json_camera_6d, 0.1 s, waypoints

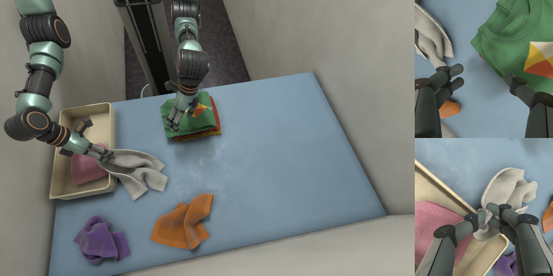R -358 55 689, 39 38 84, 79 33 -51, 0, tips 0 -5 145, 12 11 146, -12 12 146. L -89 -62 701, -21 56 80, 57 -59 57, 60, tips 0 39 146, 12 -38 147, -12 -38 147. Base. Camera 760, 0 -40 -92
{"right": {"position": [-0.358, 0.055, 0.689], "rotation": [0.471, -0.866, 0.168, 0.792, 0.330, -0.513], "gripper": 0.000, "thumb": [0.000, -0.005, 0.145], "index": [0.012, 0.011, 0.146], "middle": [-0.012, 0.012, 0.146]}, "left": {"position": [-0.089, -0.062, 0.701], "rotation": [-0.792, -0.578, 0.198, 0.573, -0.590, 0.569], "gripper": 0.060, "thumb": [0.000, 0.039, 0.146], "index": [0.012, -0.038, 0.147], "middle": [-0.012, -0.038, 0.147]}, "base": [0.000, 0.000, 0.000]}

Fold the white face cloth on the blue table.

{"right": {"position": [-0.312, 0.056, 0.689], "rotation": [0.440, -0.881, 0.174, 0.809, 0.305, -0.502], "gripper": 0.000, "thumb": [0.000, 0.023, 0.127], "index": [0.012, -0.012, 0.135], "middle": [-0.012, -0.010, 0.136]}, "left": {"position": [-0.090, -0.062, 0.701], "rotation": [-0.794, -0.573, 0.201, 0.570, -0.589, 0.573], "gripper": 0.060, "thumb": [0.000, 0.039, 0.146], "index": [0.012, -0.038, 0.147], "middle": [-0.012, -0.039, 0.147]}, "base": [0.000, -0.001, -0.071]}
